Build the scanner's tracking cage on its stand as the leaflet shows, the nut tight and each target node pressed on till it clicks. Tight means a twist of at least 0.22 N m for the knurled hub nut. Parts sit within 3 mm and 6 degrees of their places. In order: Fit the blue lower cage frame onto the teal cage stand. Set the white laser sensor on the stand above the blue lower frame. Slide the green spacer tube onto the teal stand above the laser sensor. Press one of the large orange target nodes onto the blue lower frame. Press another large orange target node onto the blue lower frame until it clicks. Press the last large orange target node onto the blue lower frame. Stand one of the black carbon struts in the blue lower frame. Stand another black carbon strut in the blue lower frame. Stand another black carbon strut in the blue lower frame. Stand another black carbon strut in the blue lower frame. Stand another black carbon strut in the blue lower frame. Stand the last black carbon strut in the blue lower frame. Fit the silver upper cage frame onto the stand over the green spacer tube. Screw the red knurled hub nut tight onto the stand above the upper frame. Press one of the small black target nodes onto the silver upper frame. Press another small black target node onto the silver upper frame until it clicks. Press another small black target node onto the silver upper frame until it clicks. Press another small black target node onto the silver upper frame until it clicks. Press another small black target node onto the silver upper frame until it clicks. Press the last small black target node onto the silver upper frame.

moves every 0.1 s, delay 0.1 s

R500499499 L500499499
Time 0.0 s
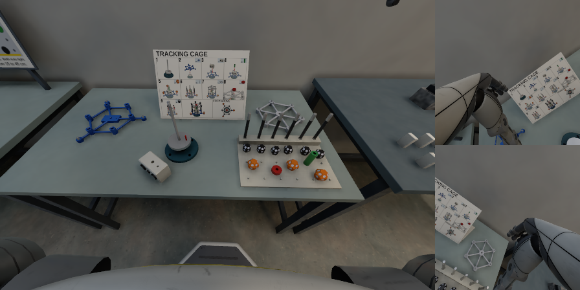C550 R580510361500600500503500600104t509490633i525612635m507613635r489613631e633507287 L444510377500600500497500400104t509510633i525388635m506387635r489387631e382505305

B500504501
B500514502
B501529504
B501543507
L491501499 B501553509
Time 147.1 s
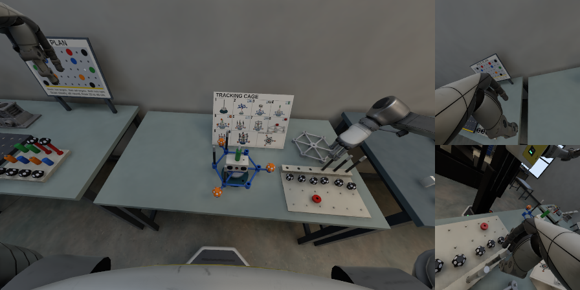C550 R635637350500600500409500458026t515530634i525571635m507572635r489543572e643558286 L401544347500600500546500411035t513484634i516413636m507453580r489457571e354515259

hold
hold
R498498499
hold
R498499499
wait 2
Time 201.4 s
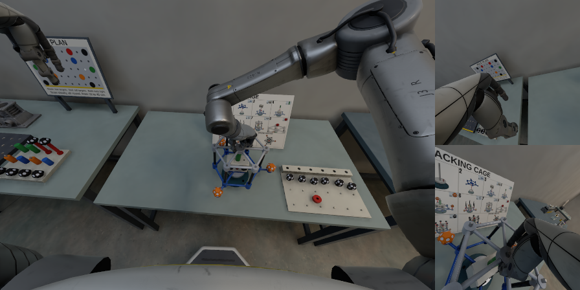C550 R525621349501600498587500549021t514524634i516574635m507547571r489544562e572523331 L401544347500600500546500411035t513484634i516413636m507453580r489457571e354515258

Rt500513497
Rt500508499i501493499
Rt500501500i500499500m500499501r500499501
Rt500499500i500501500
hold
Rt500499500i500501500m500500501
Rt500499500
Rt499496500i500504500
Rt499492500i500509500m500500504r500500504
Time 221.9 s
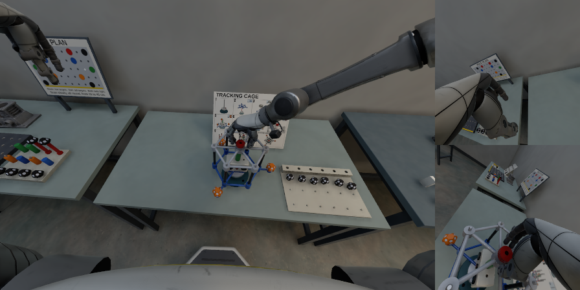C550 R525613348500600500411500546048t513519634i526583636m507583635r489543568e608507312 L401544347500600500546500411035t513484634i516413636m507453580r489457571e354515258

R500499499500497500500r500500503
R500500499500486500500
R501500499500473500500
R503500500500459501500
R503499500500449501500
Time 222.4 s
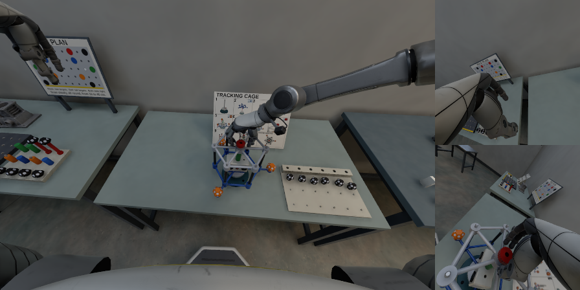C550 R525614348501600500401501513047t513519634i526582636m507582635r489543571e618526312 L401544347500600500546500411035t513484634i516413636m507453580r489457571e354515259

R501499500499445501500e486542519
R499499499499443501500
R498499499499443501500
R498499499500443500500
R499499499500444499500
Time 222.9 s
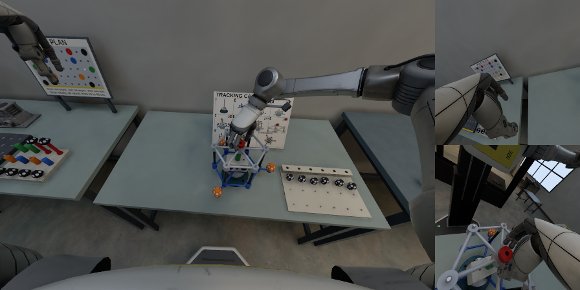C550 R525613348499600500436499423047t513519634i526582636m507582635r489543571e605540323 L401544347500600500546500411035t513484634i516413636m507453580r489457571e354515258

R500499499500444499500
R500499499500443499500
R500499498500443498500e450490515
R500499498501443498500
R500499499501443498500
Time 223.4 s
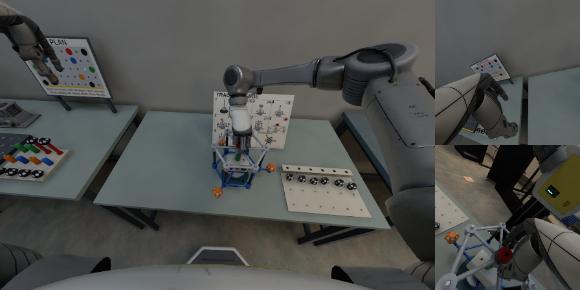C550 R524614348499600500530500405047t513519634i526582636m507582635r489543571e582537331 L401544347500600500546500411035t513484634i516413636m507453580r489457571e354515258

R501499499501444498500e466482504
R501499499501444499500e467471501
R501499498500443499500
R501498498500443499500
R501498498501443499500e491475495
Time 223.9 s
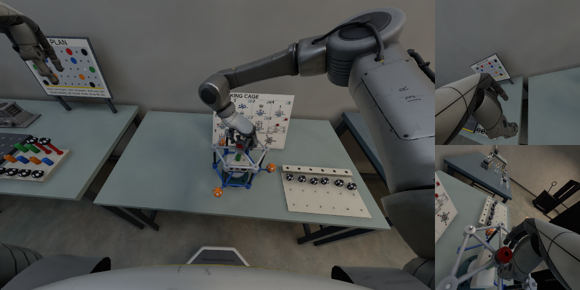C550 R525614348500600499597500475047t513519634i526582636m507582635r489543571e570526332 L401544347500600500546500411035t513484634i516413636m507453580r489457571e355515258

R501498499501443499500
R501498499501444499500
R502499498501444500500
R502499498500444500500e526486492
R502499498500444500500
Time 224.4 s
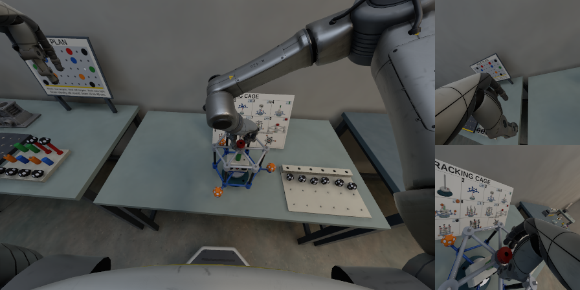C550 R525614348500600500573500569047t513519634i526582636m507582635r489543571e576514328 L401544347500600500546500411035t513484634i516413636m507453580r489457571e355515259

R501498499501444500500
R501499498501444501500
R501498498500444501500e547488479
R502499498500444501500
R502499499500443501500e537487476
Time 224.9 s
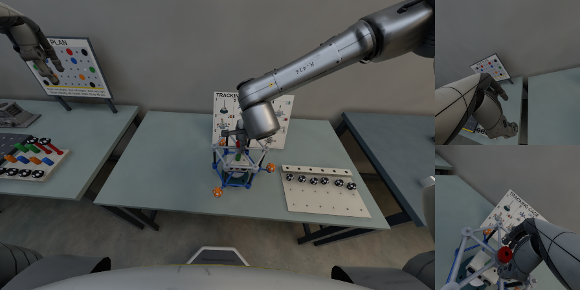C550 R524614348501600500481500598047t513519634i526582636m507582635r489543571e597508319 L401544347500600500546500411035t513484634i516413636m507453580r489457571e354515259

R503500498499445501500
R502498499499452502500e489467487
R500497500500463502500e458457495
R500497501501480502500
R501498500500493501500
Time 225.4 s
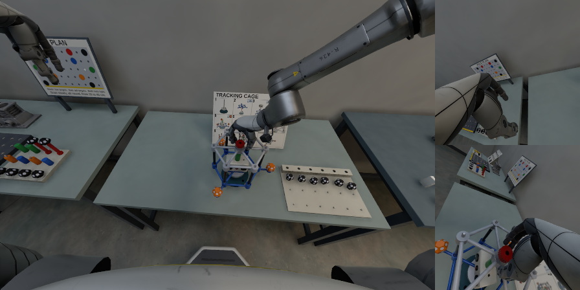C550 R524614348500600501420500560047t513519634i526582636m507582635r489543571e592494313 L401544347500600500546500411035t513484634i516413636m507453580r489457571e354515258

hold
hold
Rt500502500i500498500m500498500
Rt501505500i500495500m500495500
R500499499t501505500i500495500m500495500
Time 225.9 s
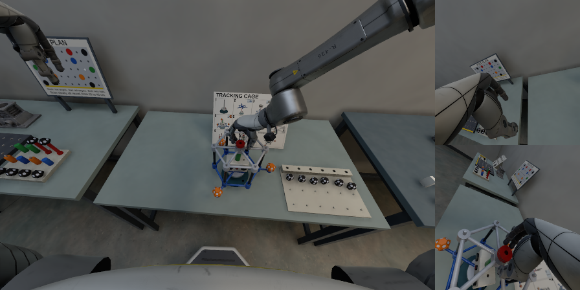C550 R525614348500600500419500559043t514521634i526580636m507580635r489543571e590493313 L401544347500600500546500411035t513484634i516413636m507453580r489457571e354515258

Rt501505500i500494500m500495500
Rt501504500i500494500m500495500
Rt501504500i500494500m500495500
Rt501504500i500499500m500495500
Rt501504500m500500499
Rt500504499i499495499m500497499
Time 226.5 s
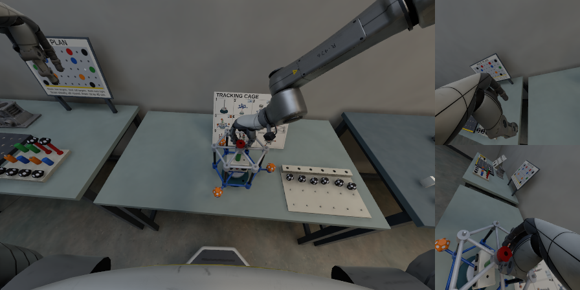C550 R525613348500600500419500559030t515528634i526575636m507574636r489543571e589492313 L401544347500600500546500411035t513484634i516413636m507453580r489457571e354515258

Rt501512497i499490498m500493497r500500498
Rt501519494i498487496m500489496r500500497
Rt502520494i498487496m500488496r500500497
R501500498500502500500t501520494i498486496r500500497
R500500497500513500500t501520494r500500497e531525502
R501500497500527500500t501520494r500500497e547543503
R502500497500542500500t502522494i499488497r500501497e532546509
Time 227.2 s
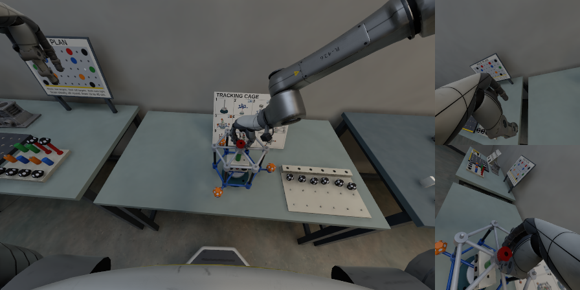C550 R525614348500600500431500573028t515528634i526572635m507572635r489544565e600501313 L401544347500600500546500411035t513484634i516413636m507453580r489457571e354515258

R501500497501551500500t501521494r500501497
R500499498501556500500t501520494i498487497r500501497e477523523
R499499498501557500500t501520494m499489496r500501497
R499500499501557500500t501520494e452512524
R500500499501556499500t502521494r500501499
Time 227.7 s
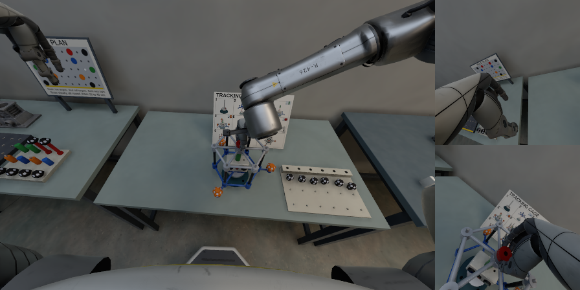C550 R525614348499600500521500598028t515528634i526572636m507572635r489545561e591513323 L401544347500600500546500411035t513484634i516413636m507453580r489457571e354515258

R500499499500556499500t502521494r500501499
R500500499500557499500t502522494m499491497
R500500499500557499500t502522494
R500500499500557499500t502522494i498489497m500491497
R500500500500556500500t502522494e480519508
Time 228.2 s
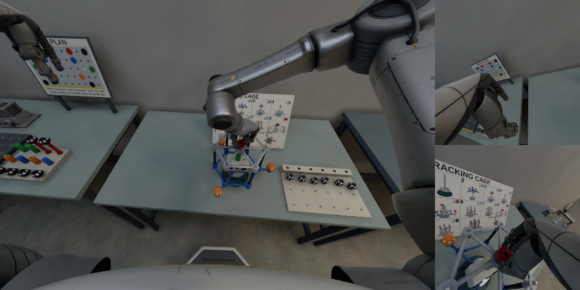C550 R525613348500600500594500535028t515528634i526572636m506571635r489546560e574522331 L401544347500600500546500411035t513484634i516413636m507453580r489457571e355515259

R501500500500556500500t502522494e482510505
R501500500500557500500t502522494
R501499500500557500500t502522494
R502500501500557500500t502522494
R502500501500557500500t502522494e516521501
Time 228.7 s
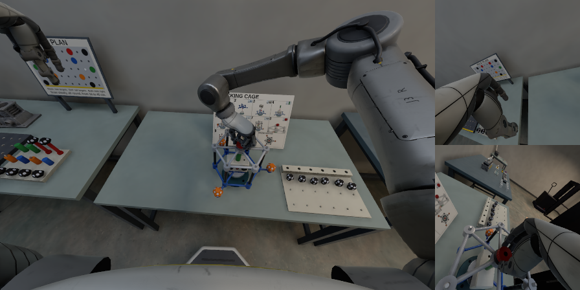C550 R525614348501600500579499439028t515528634i526572636m507571635r489546560e573531333 L401544347500600500546500411035t513484634i516413636m507453580r489457571e355515259

R502500500500557501500t502522494
R502500500500556501500t502522494
R503500500500556501500t501522494
R503500500500557500500t501522494
R503500499500558501500t501522494
